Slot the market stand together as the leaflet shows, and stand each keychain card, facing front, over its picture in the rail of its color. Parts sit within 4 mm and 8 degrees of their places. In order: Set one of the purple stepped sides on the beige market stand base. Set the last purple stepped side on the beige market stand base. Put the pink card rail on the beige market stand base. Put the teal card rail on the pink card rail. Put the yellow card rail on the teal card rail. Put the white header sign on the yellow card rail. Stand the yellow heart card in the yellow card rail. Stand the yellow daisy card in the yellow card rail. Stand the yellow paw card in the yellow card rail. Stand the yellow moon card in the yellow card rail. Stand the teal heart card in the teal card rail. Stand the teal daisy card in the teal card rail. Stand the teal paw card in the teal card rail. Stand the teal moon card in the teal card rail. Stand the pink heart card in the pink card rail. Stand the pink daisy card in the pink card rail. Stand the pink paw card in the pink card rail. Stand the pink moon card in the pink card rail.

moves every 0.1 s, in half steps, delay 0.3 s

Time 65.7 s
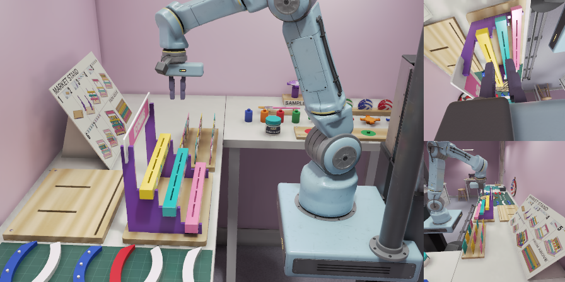C526 R473607538499599485600501496016e543534507

R504560562493500500500
R500576540496500501500
R496588525497500500500
R496594511
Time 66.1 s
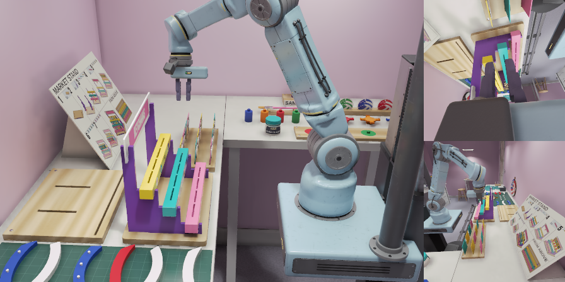C526 R475617557499597476600500496016e533538515

R492592503500500500500
R494574499
R496552501
R497526500
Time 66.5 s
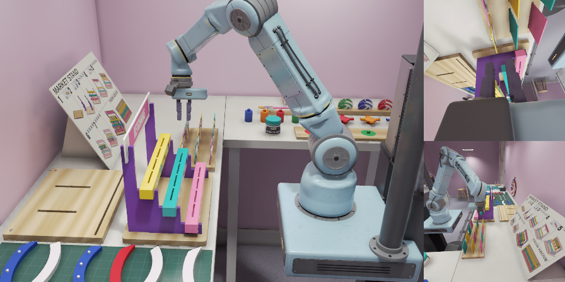C526 R474636561499597474600500496016e522545520

hold
R502500499
hold
R500502500
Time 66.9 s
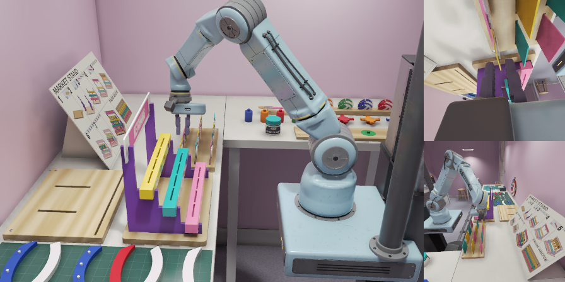C526 R473645561499597474600500496016e516549522

R500514500
R502528499
R502532499
R503526500
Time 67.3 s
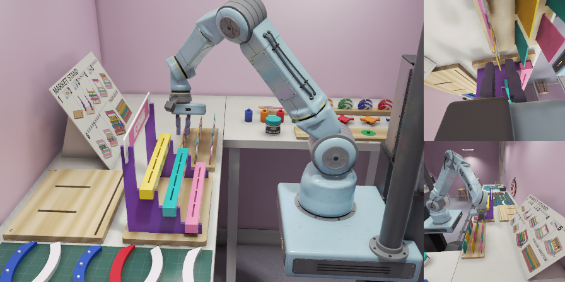C526 R473646561499597474600500496016e516549522

R500514500
R500504500
hold
R500500500501500502484
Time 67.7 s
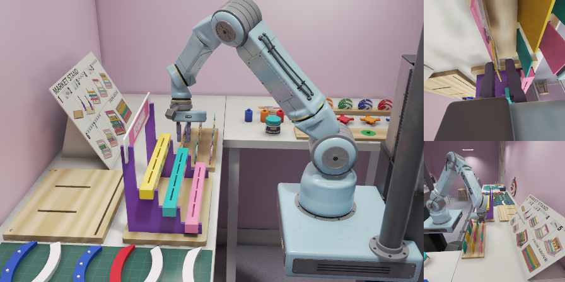C526 R474652561499597474600500496016e513552523

hold
hold
hold
hold
hold
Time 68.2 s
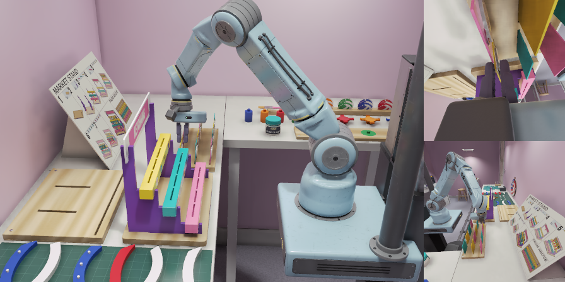C526 R474652561498597475600501496003e513552523

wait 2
R500476500
R500448500e520482487
R502420499
R498406497
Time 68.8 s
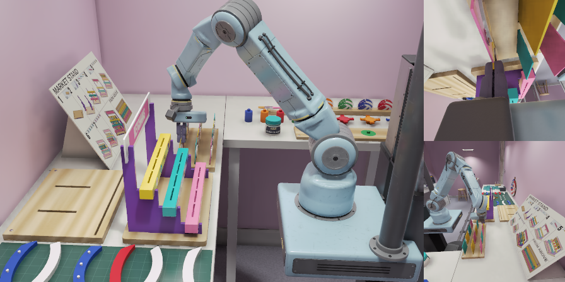C526 R474652561498597475600501496001e513552523

R494396489
R488400477498500501500
R480410457498500504500
R477424442499500506500
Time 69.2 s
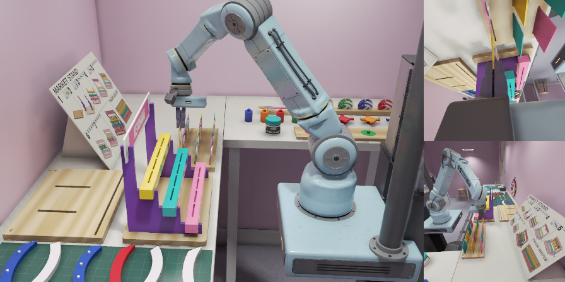C526 R474636561498597475600501496001e520546520

R478444424
R482464413
R486482402501500502500
R492496396
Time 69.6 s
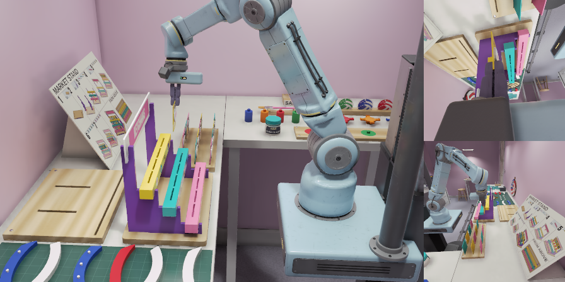C526 R470617552496597474600503496001e530540515

R492500390
R491500392
R491500392
R492502390
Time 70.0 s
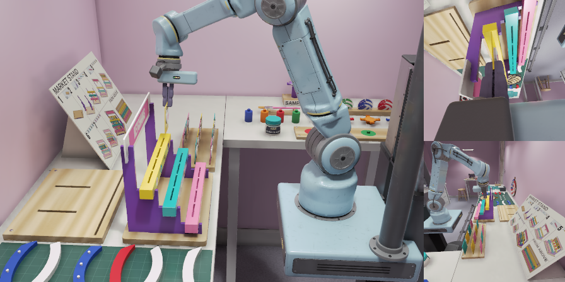C526 R467612532495597475600504496001e538536507

R492500393e512500466
R493500395e508502464
R492502396
R492504403
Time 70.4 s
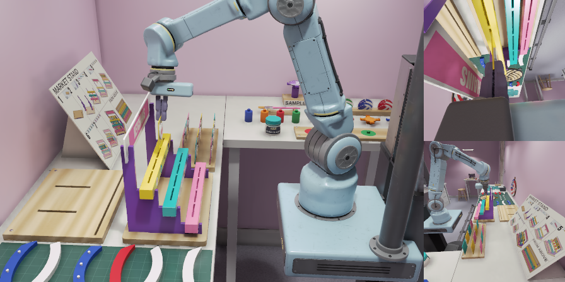C526 R465612508495597475600504496001e543535501

R492510426
R491514452
R495510476
hold
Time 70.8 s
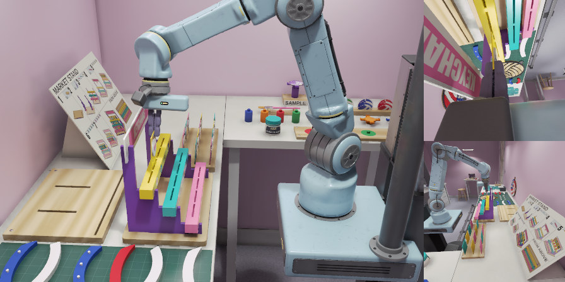C526 R464612485495597475600504496001e544535493

hold
hold
hold
hold
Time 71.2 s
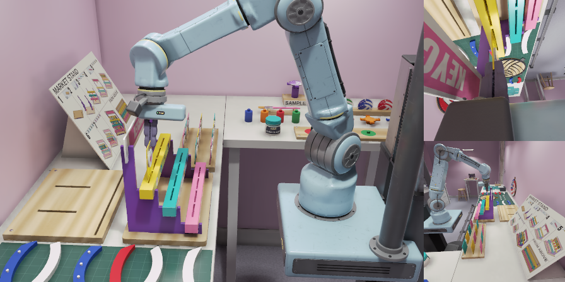C526 R463614479495597475600504496001e542536491

R502502499
R504506499503500500500
R504510499
R502514499
R497520500
R498524501
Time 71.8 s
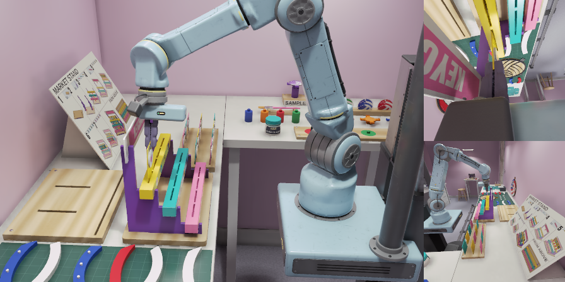C526 R463615479494597476600505496001e543536491

hold
R500504500
R500502500
hold
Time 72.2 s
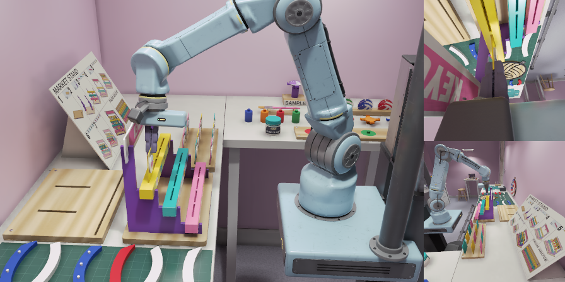C526 R463619479495597476600505496001e541537490

hold
R500502500502500499510
hold
hold
hold
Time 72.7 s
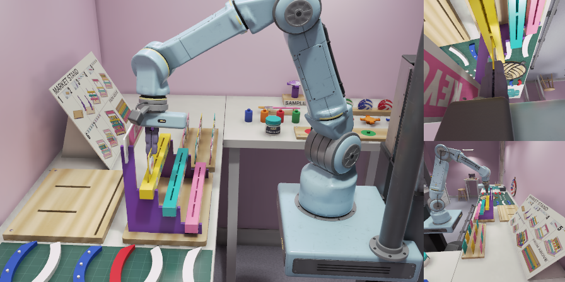C526 R463619479494597476600505496001e541537490

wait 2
R497484512
R496470531
R500476563
R504490588
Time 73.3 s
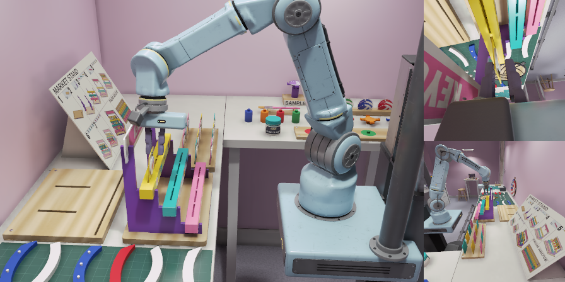C526 R463619479495597476600504496016e541537490

R506496601
R507496605
R507496605
R507498605
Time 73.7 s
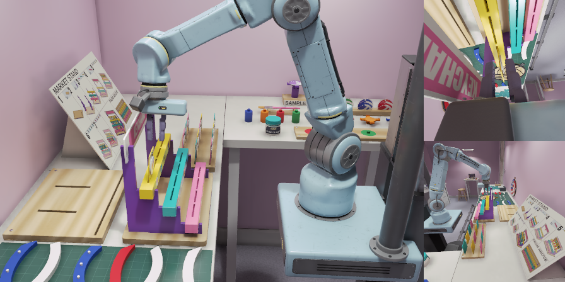C526 R463615491495597477600504496016e542536494

R507498605
R507498605
R512502602
R518510597500500500500
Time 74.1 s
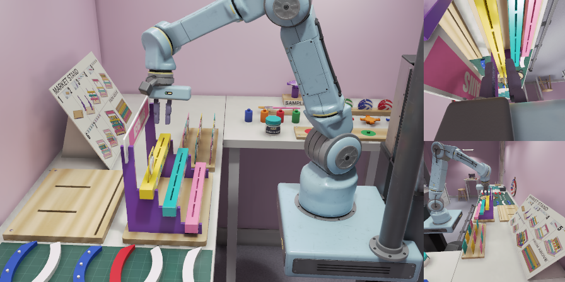C526 R464614514495597476600504496016e540536502

R526520594
R534526592e479510528
R542534586499500498500
R547540582
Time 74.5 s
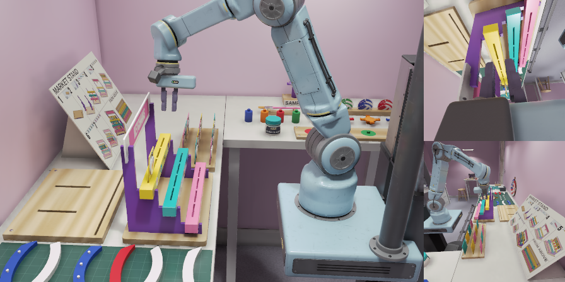C526 R467615536495597476600504496016e535537509

R550542583499500498500
R550542583500500497500
R548544584
R550544583500500497500
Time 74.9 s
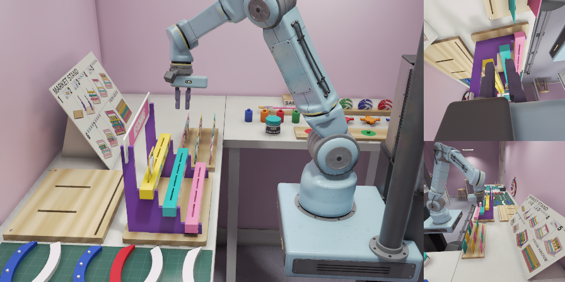C526 R475622555496597475600503496016e531539516

R550542583
R550542583499500498500
R546542578
R541540571500502497500
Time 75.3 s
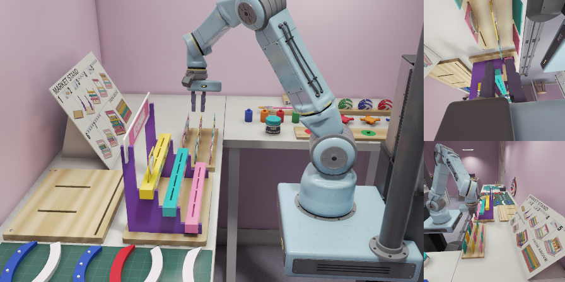C526 R486631574497597475600502496016e527543526

R526538551
R510534527500500500500
R503522510
hold
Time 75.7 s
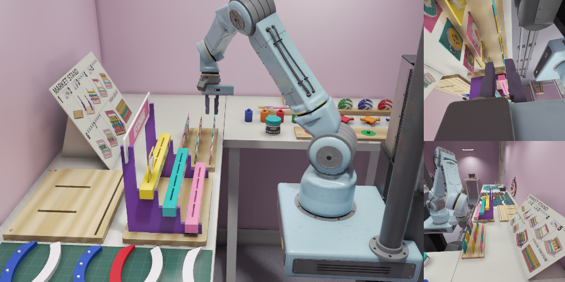C526 R496641591499597474600500496016e523549539

hold
hold
R500514500502500499500
R500530497
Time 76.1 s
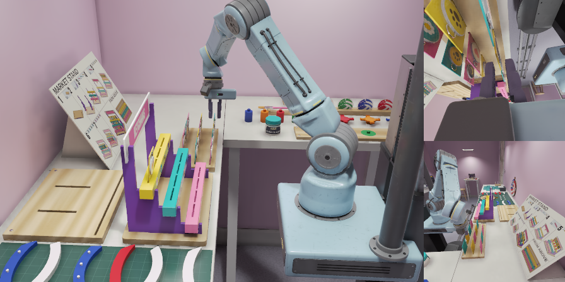C526 R498645595499597474600500496016e521552543

R500534497
R503526500
R501516502
R500506500
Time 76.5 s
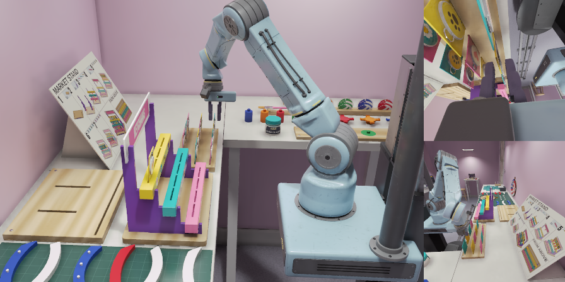C526 R498648594499597475600500496016e519553543

hold
R499500498500500500484
hold
R500500500
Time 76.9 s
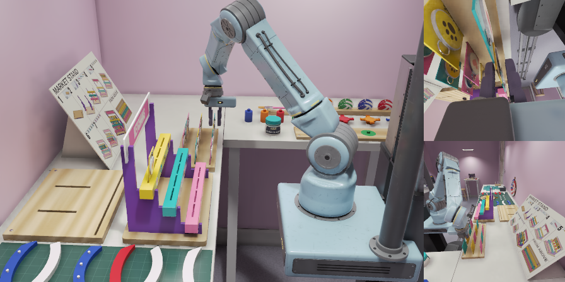C526 R498652594499597475600500496016e518554544

hold
hold
hold
hold
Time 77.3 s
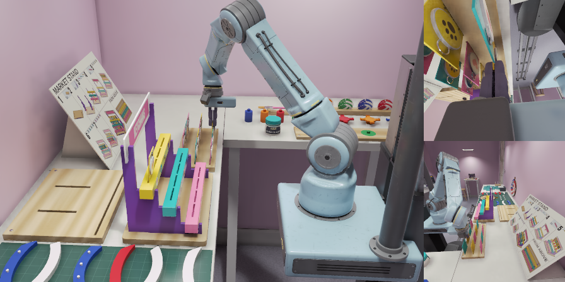C526 R498652594499597475600500496001e518554544

hold
R500476500
R500448500
R500422500
R498410497
R491412484
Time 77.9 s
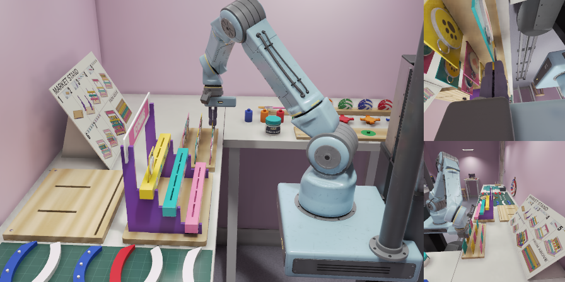C526 R498651594499597475600500496001e519554544

R479422468
R462442446e515478454
R451458429498500501500e510480447
R444468419500500503500e510482450
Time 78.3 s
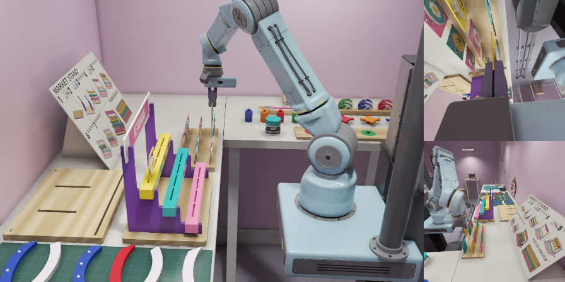C526 R497632593499597475600500496001e526547538

R442470416500500503500e511482452
R442470416500500503500e511486454
R442470416498500504500
R446472415498500504500
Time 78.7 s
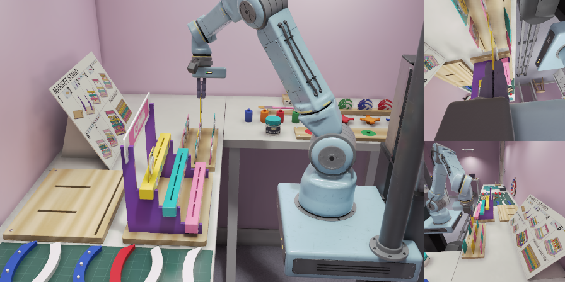C526 R487622579498597475600501496001e529542528

R448474414
R457478410500500503500
R466484405
R478492401
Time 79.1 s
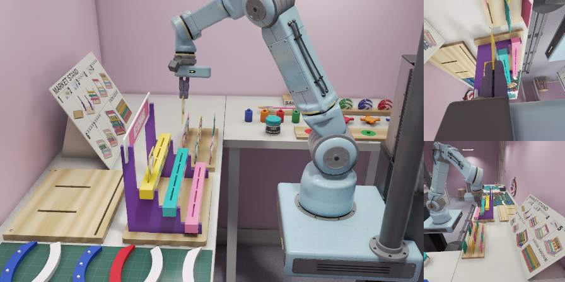C526 R475615560496597474600503496001e532539518

R486498398
R489498396
R492498396
R492500396
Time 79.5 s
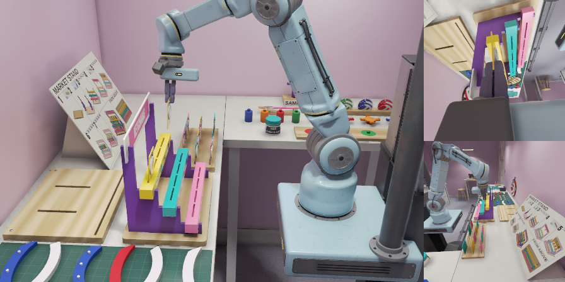C526 R468612539495597474600504496001e536537510

R493500395
R493502398
R490504407
R491510429
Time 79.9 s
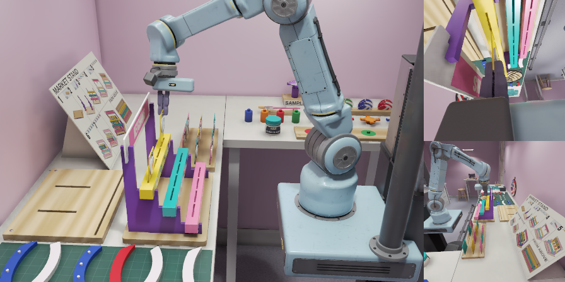C526 R466612517495596474600504496001e541535504

R492514453
R496510478e495506484
Re497504490
R500500500
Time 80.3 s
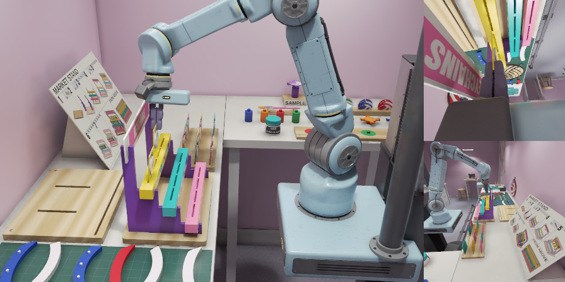C526 R464613497495597474600504496001e542535498

hold
hold
hold
R503502500
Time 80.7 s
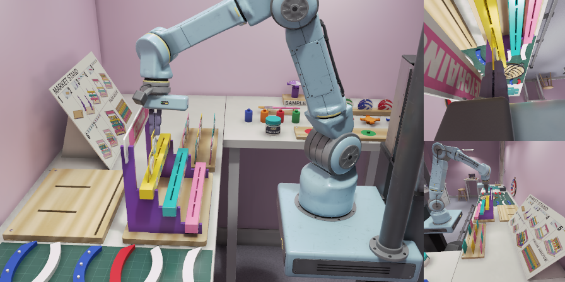C526 R463614494495596474600505496001e542536496

R504506499503498500500
R503510500
R500514500500500500500
R500520500
R500522500
R500514500
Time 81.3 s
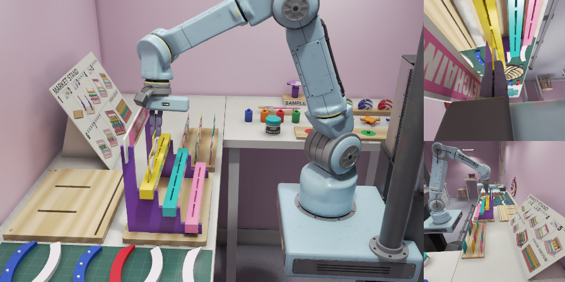C526 R464615494494597475600505497001e542535496

hold
hold
R500500500500500500510
hold
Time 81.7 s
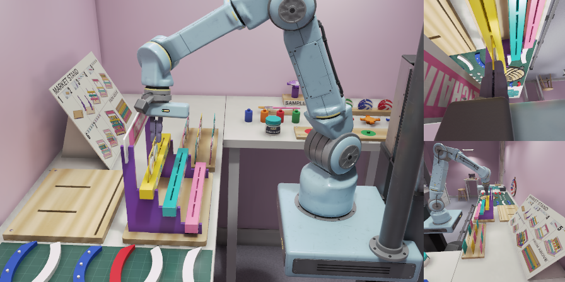C526 R464619494494597475600505496001e540536495

hold
hold
hold
hold
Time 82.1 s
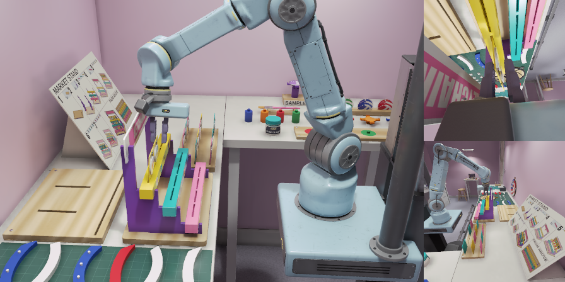C526 R464619494494597475600505496016e540536495

R497484512
R495470529
R499474558
R503488583
R505496599
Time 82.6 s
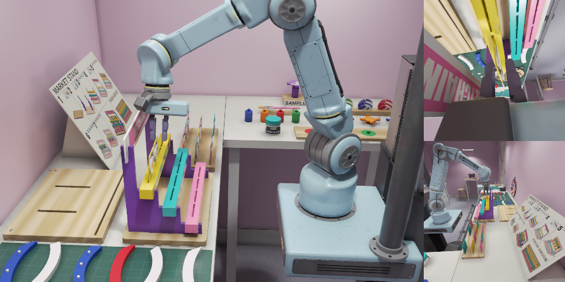C526 R463617496494597475600505496016e541536496

R506496601
R507496602
R509498601
R510504600
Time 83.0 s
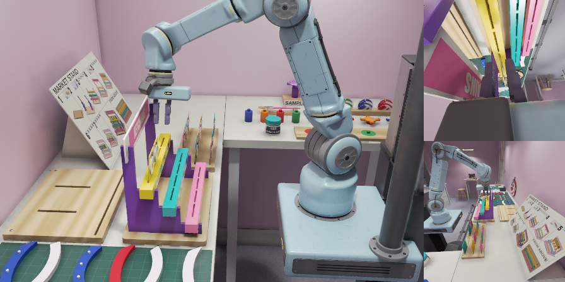C526 R464614514494597475600505496016e540536501

R514510598
R519518598
R522526596500500497500
R524532595
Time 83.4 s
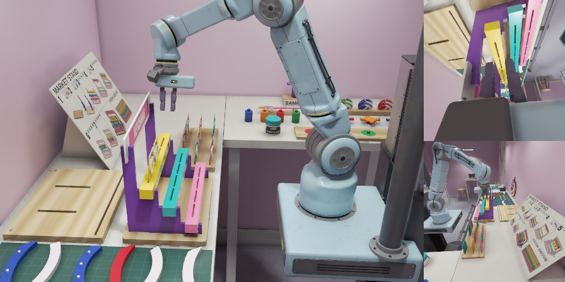C526 R466614536495597475600505496016e535537508

R526534594
R529536591
R529536591500500497500
R527536592
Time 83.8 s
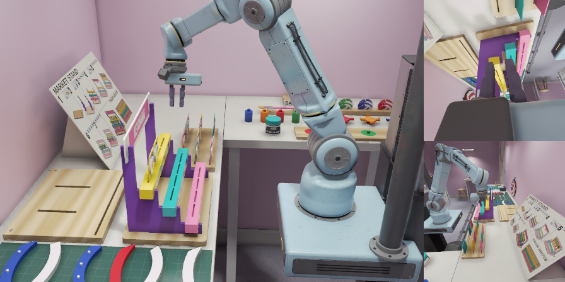C526 R471620557496597474600503497016e529540517

R527536592
R528536590e471534555
R527536592500500497500
R527536592
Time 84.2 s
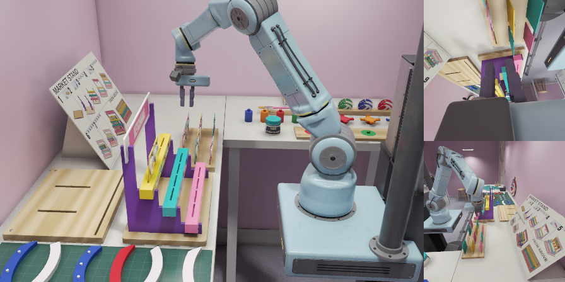C526 R477628577497597474600502497016e523546528

R529536591
R526534588
R522534579502502499500
R515534554
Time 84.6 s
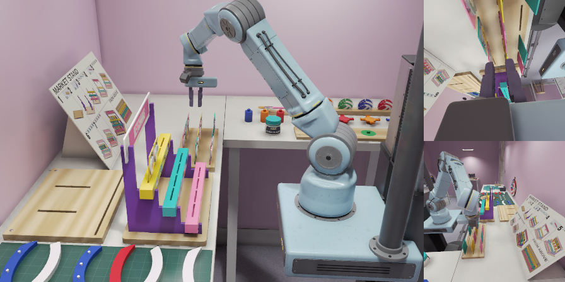C526 R483636597499597474600501497016e517554541

R506532528500500500500
R500520510
hold
hold
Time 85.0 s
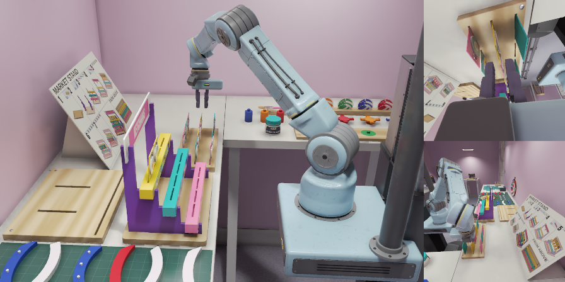C526 R487644611499597474600500496016e515562553

R500500500
R500502500
R502514499
R503528498
R504532499
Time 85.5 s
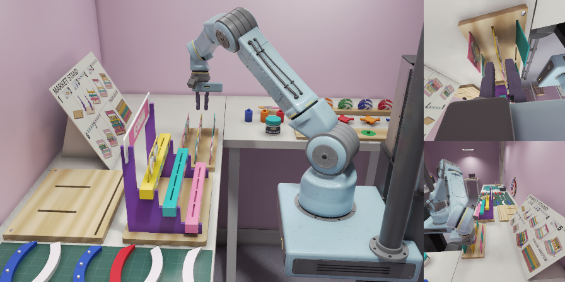C526 R487645612499597474600500497016e515564555

R503528500502500499500
R502516499
hold
hold
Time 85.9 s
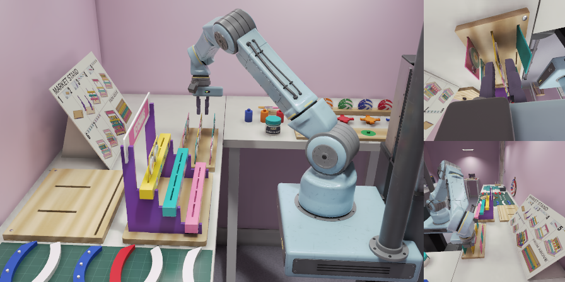C526 R487650612499597474600500497016e514565556

R501500502500500500484
hold
hold
hold
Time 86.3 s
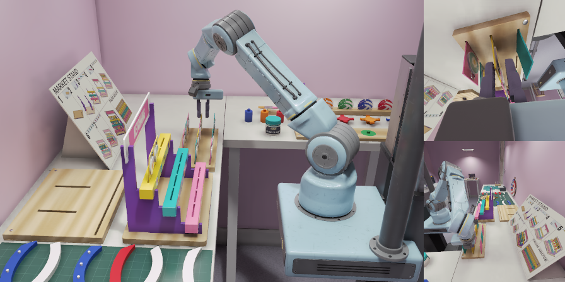C526 R488652612499597475600500497016e513566556

R500500500
hold
hold
hold
